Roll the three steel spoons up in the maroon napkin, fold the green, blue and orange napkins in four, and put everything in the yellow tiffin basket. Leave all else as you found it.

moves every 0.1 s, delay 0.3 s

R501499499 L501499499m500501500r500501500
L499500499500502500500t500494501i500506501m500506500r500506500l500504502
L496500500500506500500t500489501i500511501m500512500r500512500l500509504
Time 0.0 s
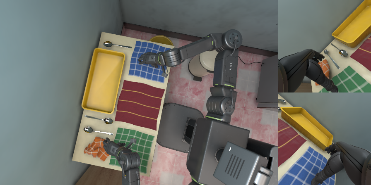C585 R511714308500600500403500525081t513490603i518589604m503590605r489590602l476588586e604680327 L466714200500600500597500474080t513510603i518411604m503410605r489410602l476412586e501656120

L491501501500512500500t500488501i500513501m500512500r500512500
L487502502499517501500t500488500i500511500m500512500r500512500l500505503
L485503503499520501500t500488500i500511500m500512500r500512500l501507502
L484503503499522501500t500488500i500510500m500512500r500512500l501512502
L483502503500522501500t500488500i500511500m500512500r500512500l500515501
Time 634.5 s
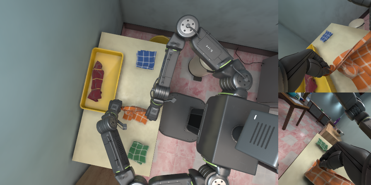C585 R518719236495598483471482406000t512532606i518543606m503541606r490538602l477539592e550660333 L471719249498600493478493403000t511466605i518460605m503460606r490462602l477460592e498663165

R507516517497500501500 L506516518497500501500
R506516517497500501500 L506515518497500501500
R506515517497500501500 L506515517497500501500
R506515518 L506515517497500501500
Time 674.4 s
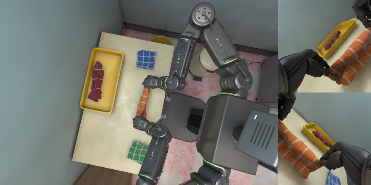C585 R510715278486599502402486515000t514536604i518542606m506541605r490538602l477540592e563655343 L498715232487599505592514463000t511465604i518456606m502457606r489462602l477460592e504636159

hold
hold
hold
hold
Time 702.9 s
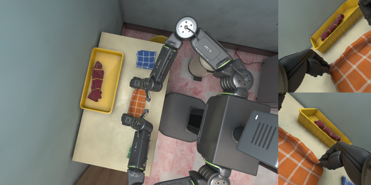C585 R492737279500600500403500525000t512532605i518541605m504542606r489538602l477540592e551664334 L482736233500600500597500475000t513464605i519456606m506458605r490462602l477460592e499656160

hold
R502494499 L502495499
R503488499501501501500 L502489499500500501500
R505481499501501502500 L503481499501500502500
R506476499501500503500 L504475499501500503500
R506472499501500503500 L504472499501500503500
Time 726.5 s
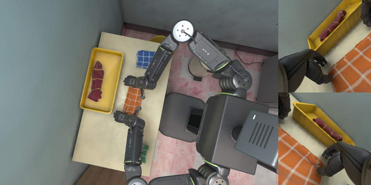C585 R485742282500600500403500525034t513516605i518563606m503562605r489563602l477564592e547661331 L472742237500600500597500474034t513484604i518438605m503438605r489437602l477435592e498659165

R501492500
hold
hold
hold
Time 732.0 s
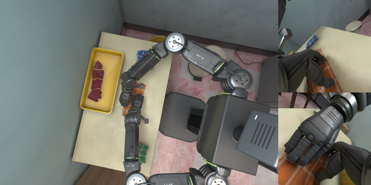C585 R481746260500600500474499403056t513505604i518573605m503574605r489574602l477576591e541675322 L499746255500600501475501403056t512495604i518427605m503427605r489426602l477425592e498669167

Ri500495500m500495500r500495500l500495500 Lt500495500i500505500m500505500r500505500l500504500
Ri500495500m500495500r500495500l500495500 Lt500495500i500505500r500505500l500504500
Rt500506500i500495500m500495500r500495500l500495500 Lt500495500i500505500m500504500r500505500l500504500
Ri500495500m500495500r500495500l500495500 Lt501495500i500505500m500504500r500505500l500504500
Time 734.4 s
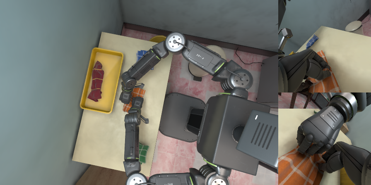C585 R481746260500600499474499403002t512526605i518541605m503539606r489539602l476540592e541675323 L499746255500600501475501403002t512474605i518460605m503459606r489461602l476460592e498669167

hold
hold
Lt505469484i498516492m501509495
hold
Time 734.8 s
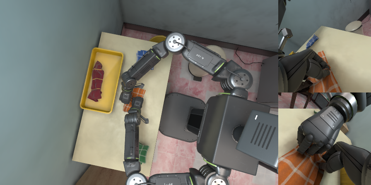C585 R481746260500600499474499403001t512527605i518541605m504540606r489539602l476540592e541675323 L499746255500600501475501403000t511470605i518459605m503457606r489461602l476460592e498669167

hold
hold
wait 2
Lm498510495
hold
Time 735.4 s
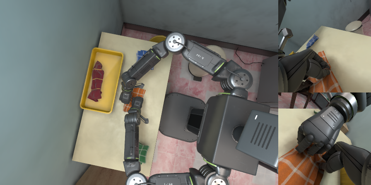C585 R481746260500600499474499403001t512527605i518541605m504540606r489539602l476540592e541675323 L499746255500600501475501403000t512469605i518458605m506456606r489461602l476460592e498669167

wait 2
L501501499500500500500
R501500499 L501499499
R501496499 L501495499e500496499
R501492500 L501491499e499492500
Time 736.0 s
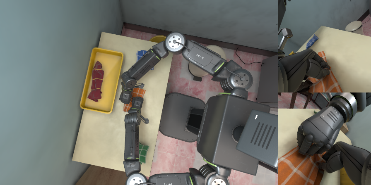C585 R481746260500600499474499403001t512527605i518541605m504540606r489539602l476540592e541675323 L499746255500600501474501403000t511469604i518458605m502457605r489461602l476460592e498669167

R501487500e500493502 L501486499
R501484500 L502484500
R501481500 L501482500t506472486
R501483499 L502483500
R501483499 L501483499
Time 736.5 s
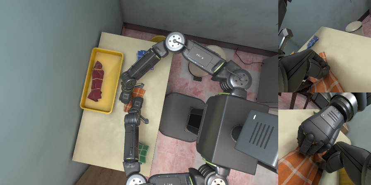C585 R481745260500600499474499403000t512528605i518541605m504540606r489539602l476540592e541675323 L499744254500600501474501403000t511467604i518458605m502457605r489461602l476460592e498666167

R501483500 L501483500
R501483500 L501484500
R501485500 L501485500
R501486499 L501486500
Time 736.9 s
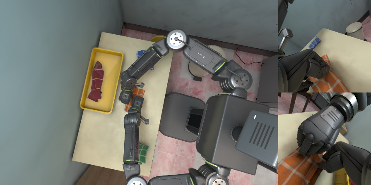C585 R481739259500600499474499403000t512528605i518541605m504540606r489539602l476540592e541671324 L499739255500600501474501403000t510466604i518457606m501457606r489461602l476460592e498663166

R501489500 L501489499
R501492500 L501492499
R501495500
hold
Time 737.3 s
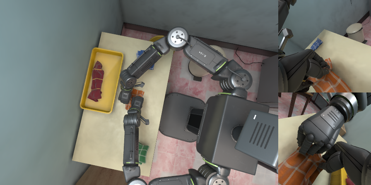C585 R481734260500600499474499403000t512528605i518541605m504540606r489539602l476540592e542669325 L499733255500600501474501403000t510466604i518457606m501457606r489461602l476460592e498660165

hold
L501499500
hold
hold
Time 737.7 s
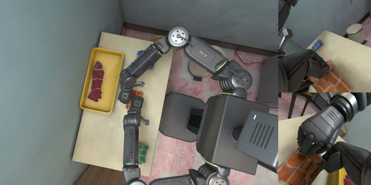C585 R481732260500600499474499403000t512528605i518541605m504540606r489539602l476540592e542668325 L499731254500600501474501403000t510466604i518457606m501457606r489461602l476460592e498659164

R500496499 L501496499
R500492499 L500493499
R499487498e498493498 L499488498
R499484498e498491498 L499484498499500500500
R498482498499500500500e498490499 L499482498
R498481498 L499481498
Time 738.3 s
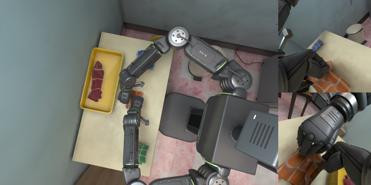C585 R481730259500600499474499403000t512528605i518541605m504540606r489539602l476540592e542667325 L499730254500600501475501403000t510466604i518457606m501457606r489461602l476460592e498659164

R498481498 L498481498499500501500
R498481497 L498481498
R498481497 L498481498
R498481498499499501500 L498481497499500500500
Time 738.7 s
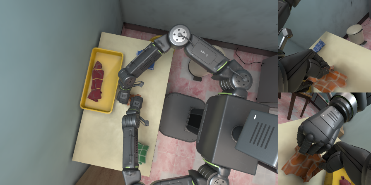C585 R480725259500600498474498403000t512528605i518541605m504540606r489539602l476540592e542664325 L498725254500600500475500403000t510466604i518457606m501457606r489461602l476460592e499656163

R498481498 L498481497
R498481498 L498481498498500500500
R498481498 L498481498
R498481498 L498481498e502489500
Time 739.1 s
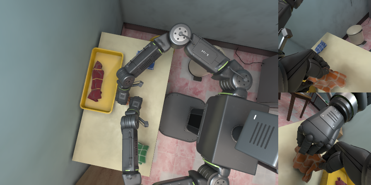C585 R479719258500600498475498403000t512528605i518541605m504540606r489539602l476540592e542661325 L497719253499600499475499403000t510466604i518457606m501457606r489461602l476460592e499654162

R498482498499500500500 L499482498e502490499
R498484498 L499484498499500500500
R499488498 L499488498
R499491499 L500491499
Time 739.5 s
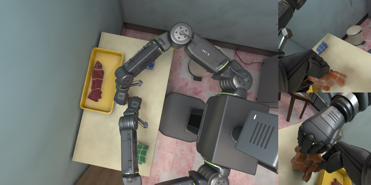C585 R478713258499600497475497403000t512528605i518541605m504540606r489539602l476540592e542659324 L496713252499600497474497403000t510466604i518457606m501457606r489461602l476460592e500651161

hold
hold
R501498500
hold
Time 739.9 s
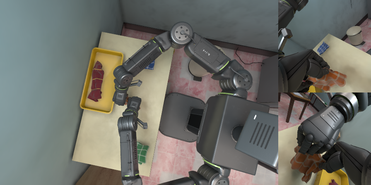C585 R477709257499600496475496403000t512528605i518541605m504540606r489539602l476540592e541658324 L495709252499600497474497403000t510466604i518457606m501457606r489461602l476460592e500648160

hold
hold
hold
hold
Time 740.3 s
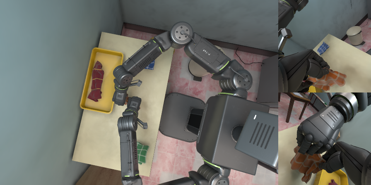C585 R477708257499600496475496403000t512528605i518541605m504540606r489539602l476540592e541657324 L495708252499600497474497403000t510466604i518457606m501457606r489461602l476460592e500648160

hold
hold
hold
L501499499
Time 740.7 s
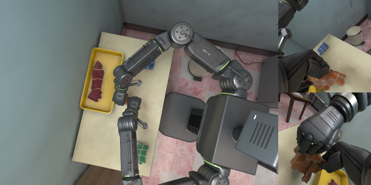C585 R477708257499600496475496403000t512528605i518541605m504540606r489539602l476540592e541657324 L495708252499600497474497403000t510466604i518457606m501457606r489461602l476460592e500648160

R500498499 L500498499
R497492498 L497492498500499501500
R493485496499499501500 L493485497
R491480495e492493489 L490480495499498501500
R490478493499498501500e490492486 L489478495499498500500
R489478493499498500500e492492486 L489478495499498500500
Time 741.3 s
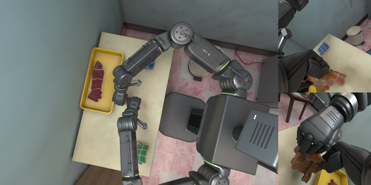C585 R477708257499600496475496403000t512528605i518541605m504540606r489539602l476540592e541657323 L495708252499600496475496403000t510466604i518457606m501457606r489461602l476460592e500648160

R490480494499498500500 L490479495499498500500
R493486496
R497492498 L498492498
hold
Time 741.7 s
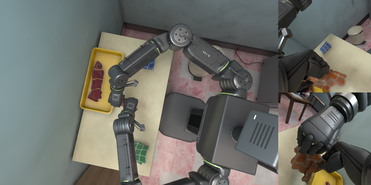C585 R473701255499600495477495403000t512528605i518541605m504540606r489539602l476540592e539655320 L491701250499600496477495403000t510466604i518457606m501457606r489461602l476460592e501646159

hold
L501499500
hold
hold
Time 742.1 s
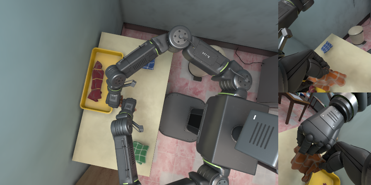C585 R471698254499600495478495403000t512528605i518541605m504540606r489539602l476540592e538654318 L489698250499600495478495403000t510466604i518457606m501457606r489461602l476460592e502644159

B506500500
B517500500
B529500500
B538500500
